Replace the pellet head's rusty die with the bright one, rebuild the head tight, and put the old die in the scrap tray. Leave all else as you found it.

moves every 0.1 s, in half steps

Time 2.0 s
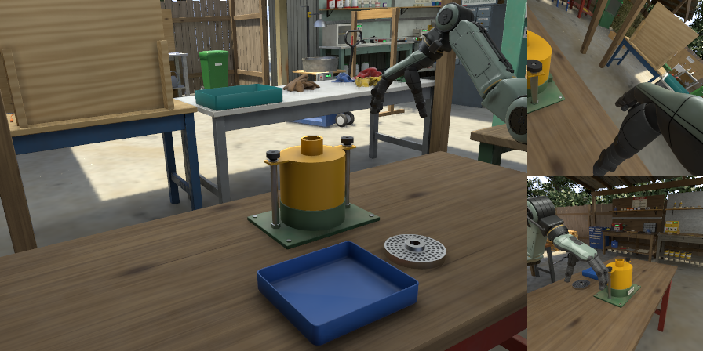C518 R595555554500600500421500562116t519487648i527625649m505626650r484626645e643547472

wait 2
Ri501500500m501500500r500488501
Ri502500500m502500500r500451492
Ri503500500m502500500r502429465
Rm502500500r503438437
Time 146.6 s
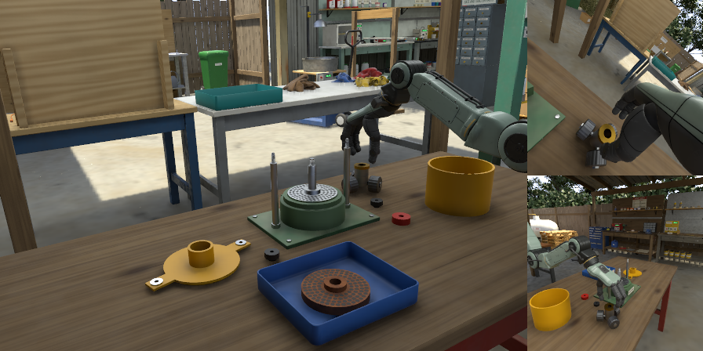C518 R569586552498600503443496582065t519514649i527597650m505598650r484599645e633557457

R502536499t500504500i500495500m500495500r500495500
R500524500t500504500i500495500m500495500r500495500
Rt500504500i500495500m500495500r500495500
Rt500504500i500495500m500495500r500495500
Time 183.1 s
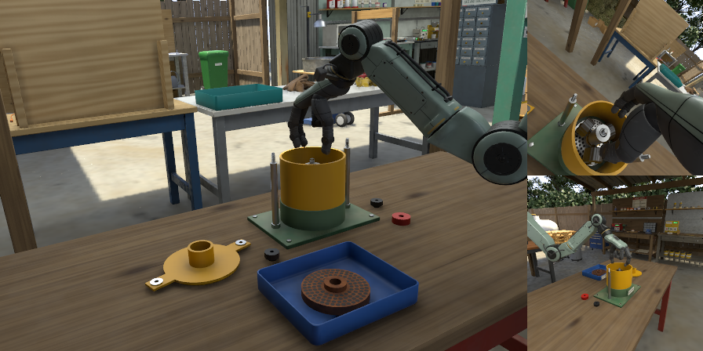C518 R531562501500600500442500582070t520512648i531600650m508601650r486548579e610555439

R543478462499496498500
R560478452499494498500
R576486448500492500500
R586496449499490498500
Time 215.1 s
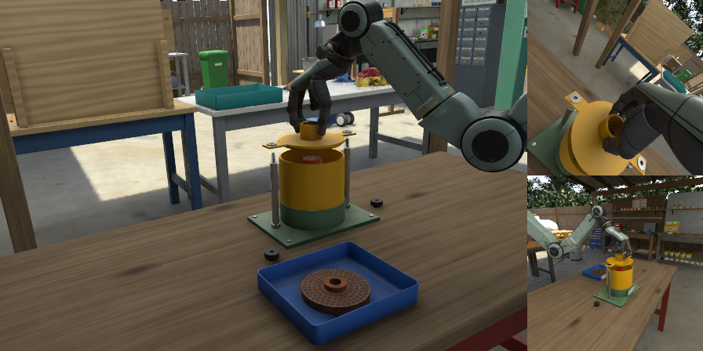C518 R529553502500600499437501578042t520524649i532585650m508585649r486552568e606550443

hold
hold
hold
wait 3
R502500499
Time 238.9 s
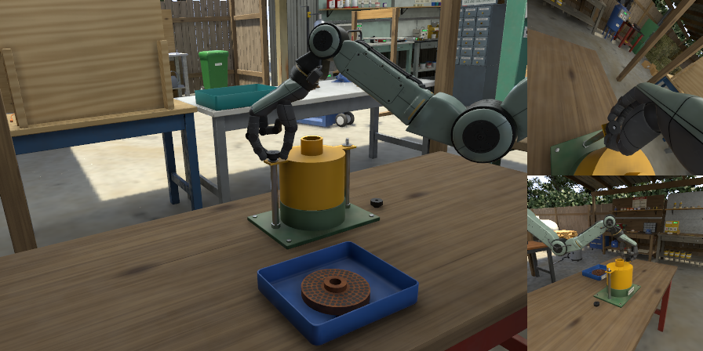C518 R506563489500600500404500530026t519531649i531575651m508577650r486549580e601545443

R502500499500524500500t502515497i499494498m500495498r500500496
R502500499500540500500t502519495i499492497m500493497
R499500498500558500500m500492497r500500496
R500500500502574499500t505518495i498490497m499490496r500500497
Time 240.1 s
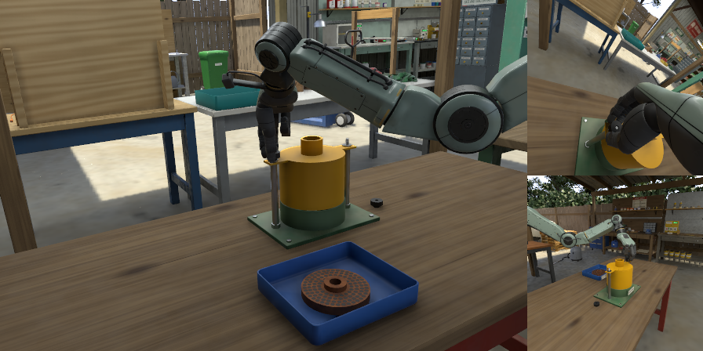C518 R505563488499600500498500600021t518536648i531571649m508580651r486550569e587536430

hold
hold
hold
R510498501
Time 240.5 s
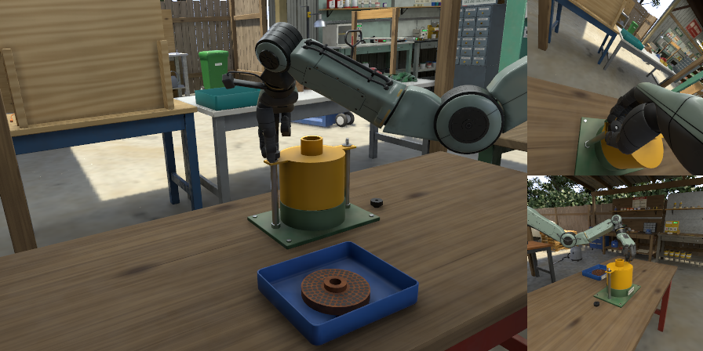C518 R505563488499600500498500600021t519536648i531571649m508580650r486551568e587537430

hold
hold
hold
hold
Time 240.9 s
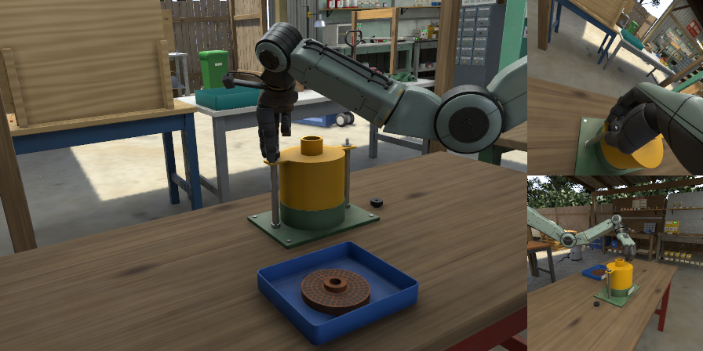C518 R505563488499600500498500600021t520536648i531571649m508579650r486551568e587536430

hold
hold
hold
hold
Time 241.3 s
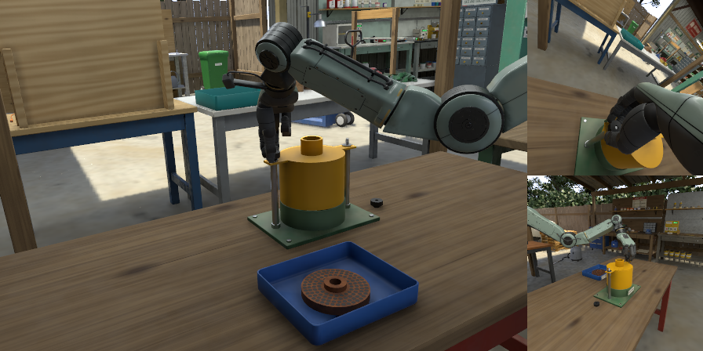C518 R505563488499600500498500600021t521536648i531572649m508579650r486551568e587536430

Rt504516496r500501499
hold
hold
hold
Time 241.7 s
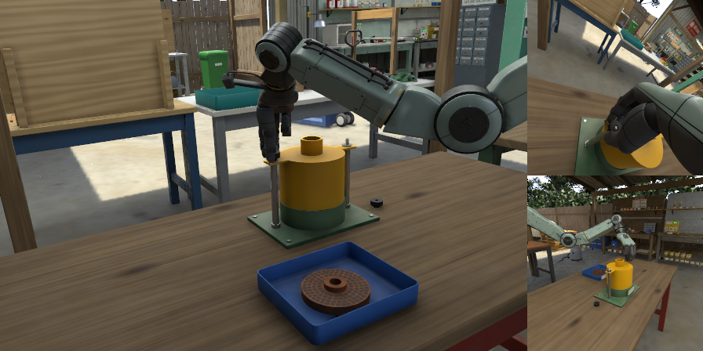C518 R505563488499600500499500600021t521536648i531572649m508579650r486552567e587536430

hold
hold
hold
Rt502512497i499496499m500488496
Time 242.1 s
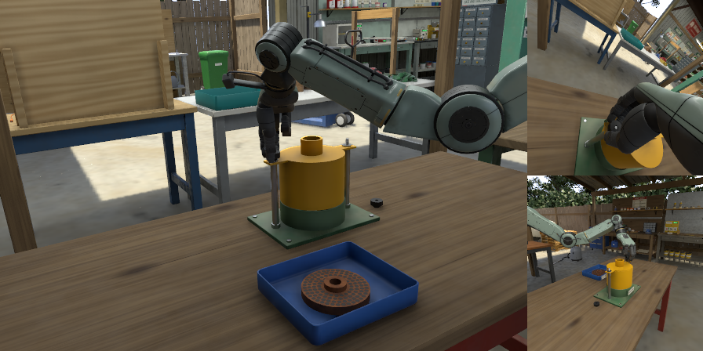C518 R505563488499600500499500600021t521536648i531572649m508579650r486552567e587536430

R509500500t501505499i499498500m500495499
Rt500499500i500501500m500501500
hold
Rt500499500
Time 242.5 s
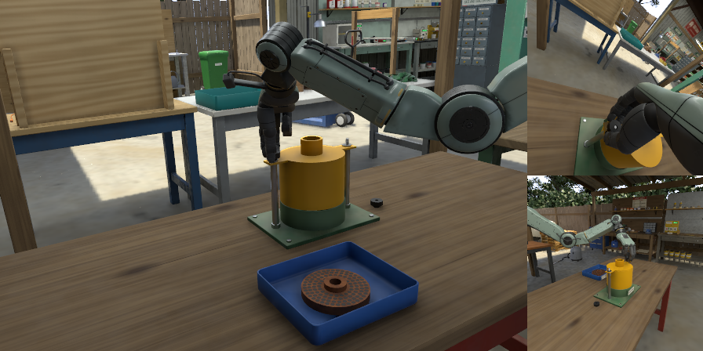C518 R506563488499600500499500600024t521535648i532574650m508581651r486552567e587536430

Rt500499500i499500500m500501500
Rt499498500i499502500m500503500
R504498500t499493500i499508500m500506500r500499503
R504490500t498489500i500514499m500508499r500498506
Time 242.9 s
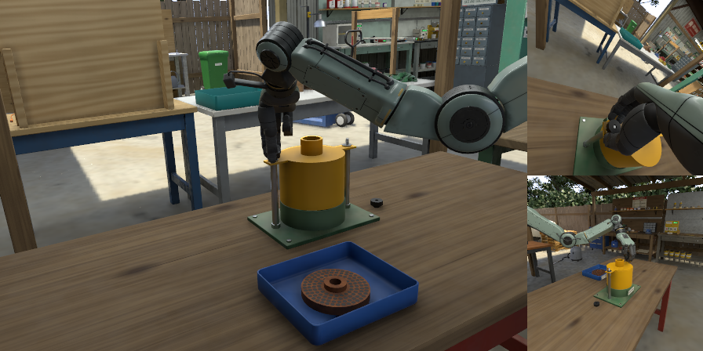C518 R506563489499600500500500600030t521532649i531578650m508584650r486551567e587537430

R503482501t499488500i499518499m500510499r500499506
R500474500t499490500m500510500r500499507
R499470503i500507500m500506500r500499506
R502472515500498500500i500501501m500501500r500499506
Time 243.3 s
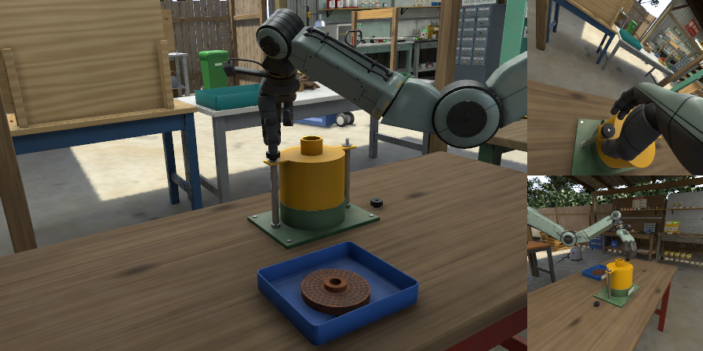C518 R507558489499600500499500600057t519519649i530595649m508595650r487549576e586535431

R508476530499494498500m500499500r500499504
R514476549499492498500
R521474566500488500500
R529474580500484500500
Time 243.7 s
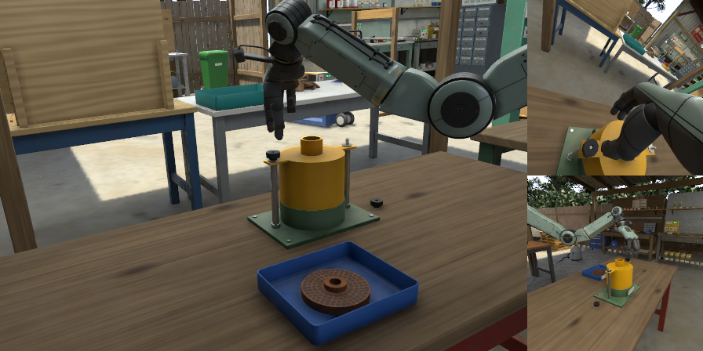C518 R510552501500600500491500600058t519518649i531595650m508594650r487548580e586532437

R534476589500482500500
R540480592501482502500
R545486589501480502500
R554496584500478500500
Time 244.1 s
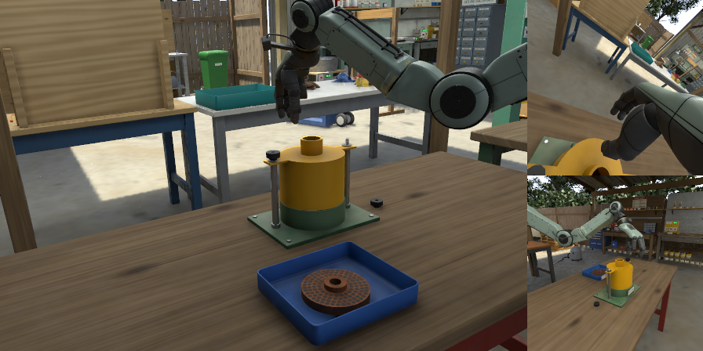C518 R520548522501600500476500597058t519518649i531595650m508594650r487548580e592531449

R560506579500478500500
R565518571501478502500
R573530560501476502500
R577544544500476500500
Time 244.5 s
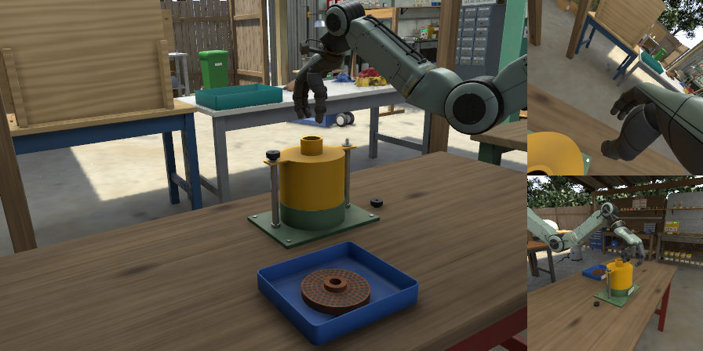C518 R535553536500600500458500591058t519518649i531595650m508594650r487548580e604536458

R577554528500476500500
R576562508498476501500
R572568494498478501500
R568572482500478500500
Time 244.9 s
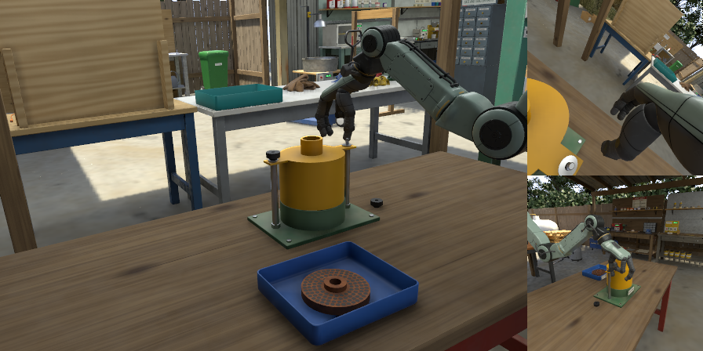C518 R550565538500600500444500583058t519518649i531595650m508594650r487548580e619549457

R563574474500478500500
R559574467500480500500
R556574461500480500500
R552572455499482498500
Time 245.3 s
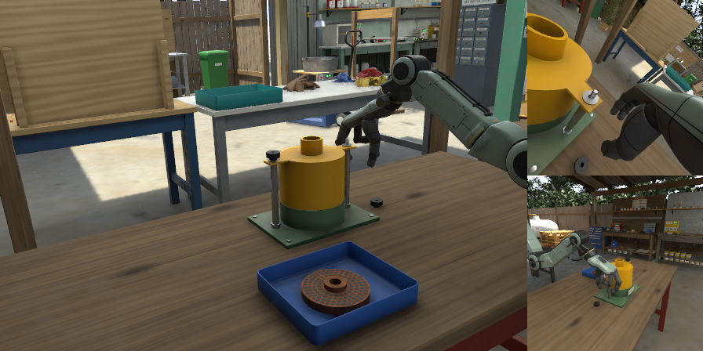C518 R565584530500600501430499571058t519518649i531595650m508594650r487548580e632562448

R547570453497484499500
R537560459498486501500
R529546465500490500500
R519530476499494498500
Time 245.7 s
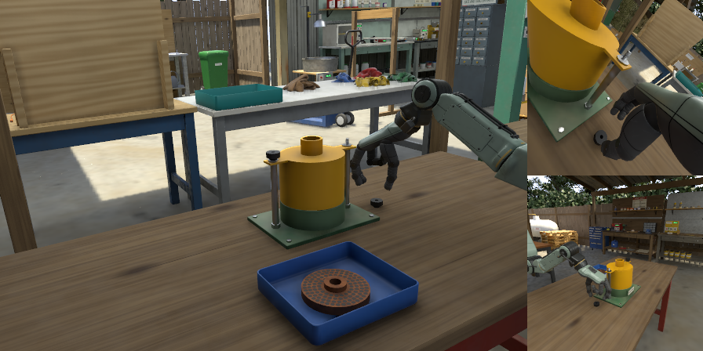C518 R573596521500600501424499564058t519518649i531594650m508594650r487548580e642570438

R510518485
R505510493
hold
hold
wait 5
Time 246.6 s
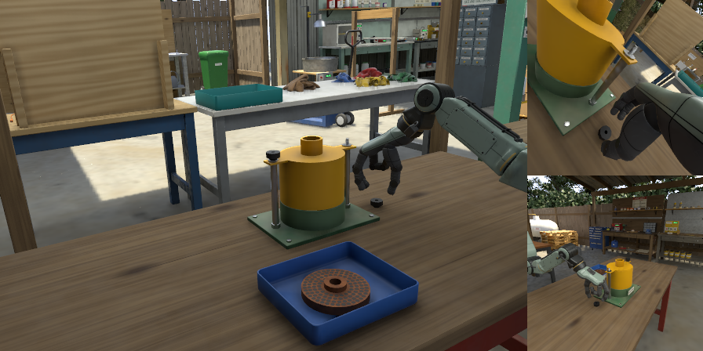C518 R574598520500600500423500564058t519518649i531594650m508594650r487548580e643571436

hold
R499500503
hold
R501500502
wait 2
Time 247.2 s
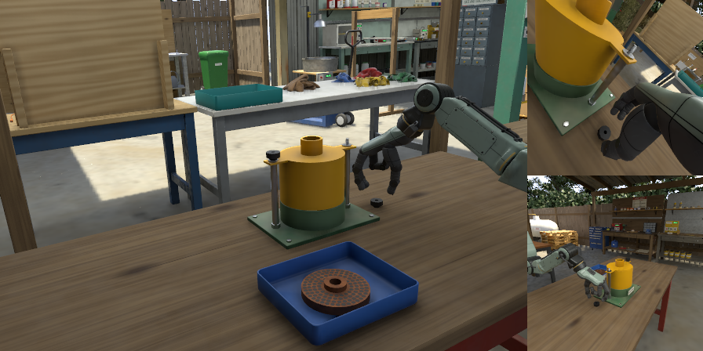C518 R574598520500600500423500564058t519518649i531594650m508594650r487548580e643571436

R500506500t500502500i500498500m500498500
R500512500t500505500i500495500m500495500
R500520500i500495500m500495500
R498528501t500505500i500494500m500495500
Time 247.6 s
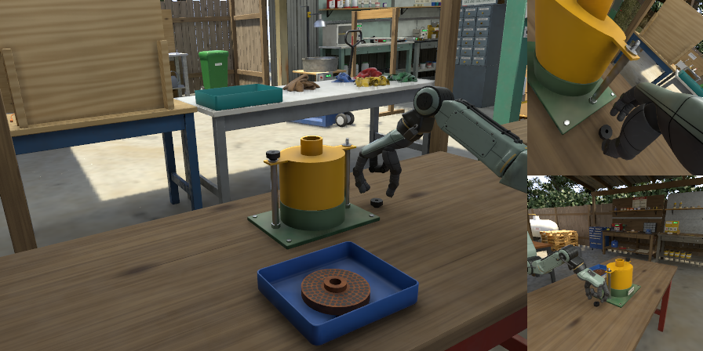C518 R574600520500600500423500564052t519521649i531592650m508591650r487548580e643571436

R498532501t500504500i500494500m500495500
R499532498t500504500i500494500m500495500
R501524497t500504500i500494500m500495500
R500514500t500504500i500494500m500495500
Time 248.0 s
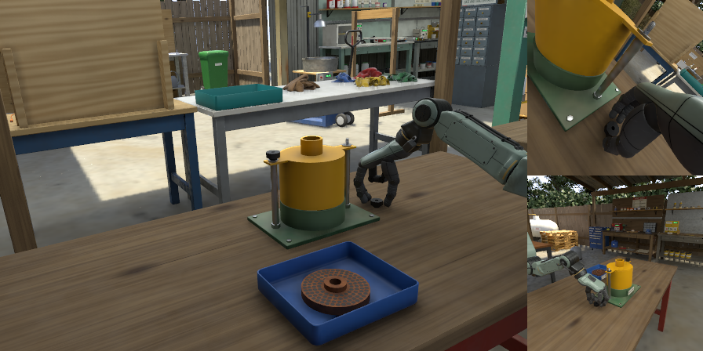C518 R574607520500600500423500564039t519526649i531584650m508584650r487548580e644572434

Rt500504500i500494500m500495500
R500500500t500504500i500494500m500495500
Rt500504500i500494500m500495500
Rt500505500i500494500m500495500
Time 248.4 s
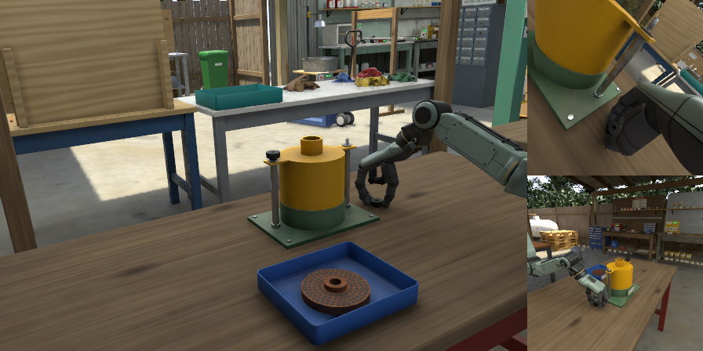C518 R574608520500600500423500564029t520530649i531577650m508579650r487548580e644572434

Rt500505500i500493500m500495500
Rt500501500i500498500m500499500
Rt501506499i499497499m500498499r500500499
R500496500t501511497i499496498m500497498r500500496
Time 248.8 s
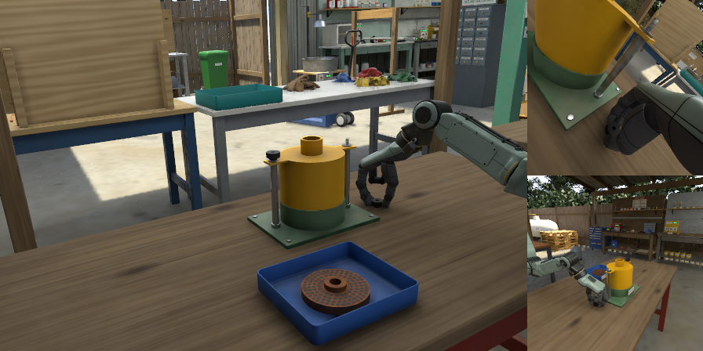C518 R574607520500600500423500564026t519530649i531574651m508576650r487548580e644572434

R500490500t502514496i499494497m500495497
R501478502500498500500t501513497r500500496
R503468501t501513497i499491498m500493498r500500497
R503450501500498500500r500500497
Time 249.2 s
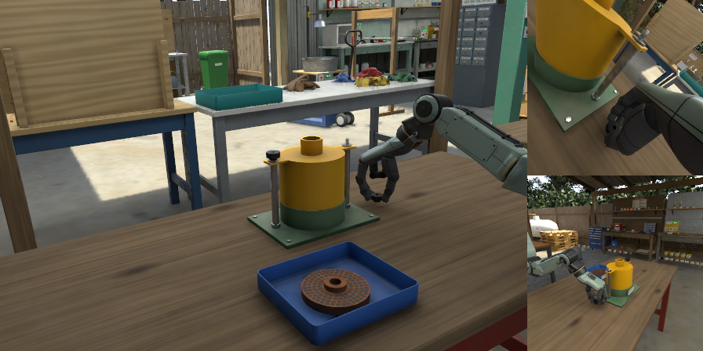C518 R574604520500600500423500563024t519532648i531574650m508576649r487549575e644571435

R504434500500496500500r500500497
R505416502500494500500r500501497
R503404501500492500500
R497398499500490500500t502513497r500501497
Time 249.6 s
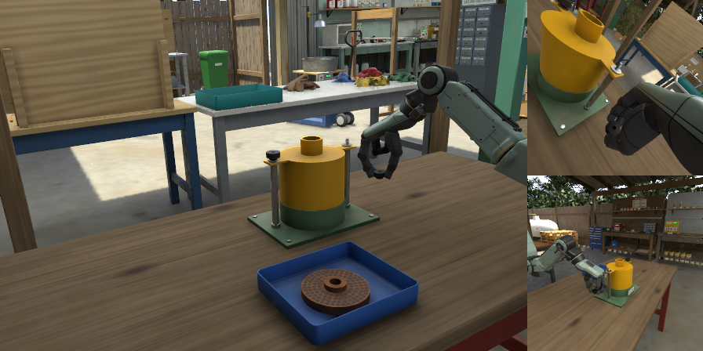C518 R575585520500600501420499560023t519532649i531573651m509575650r487549571e641569441

R490396499499490498500
R477398497497492499500t503513497r500501497
R466404492497492499500
R449420487500490500500
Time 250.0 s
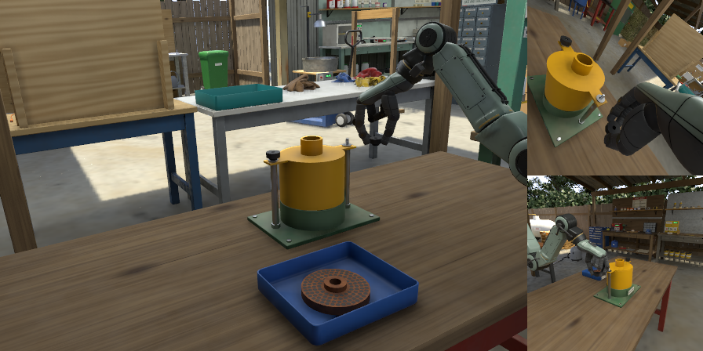C518 R570563519500600500416500554023t520532649i531573651m509575650r486550568e633561451

R437438485500492500500r500501499
R434466484500494500500
R438488484500496500500
R455500489
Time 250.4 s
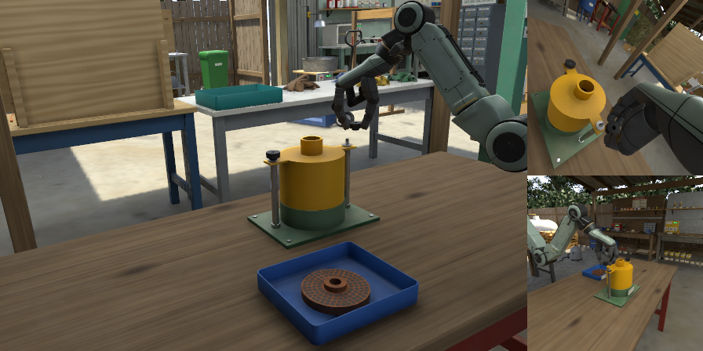C518 R558554516500600500413500550023t520532649i531573651m509575650r486551567e624554454

R474502494498498501500
R489502497
R497500499501500502500
hold
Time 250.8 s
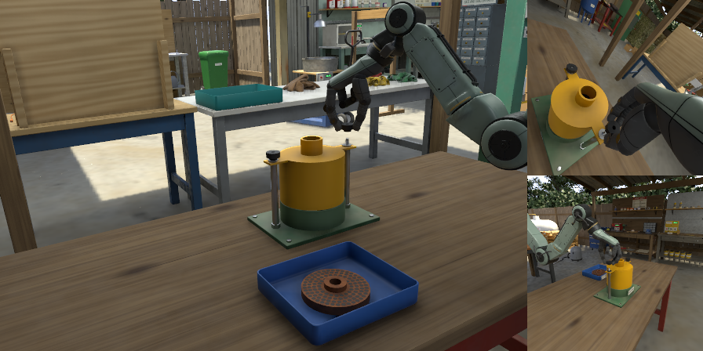C518 R552554515500600500413500549023t520532649i531573651m509575650r486551567e622554454

hold
hold
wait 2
R500502500
R500506500
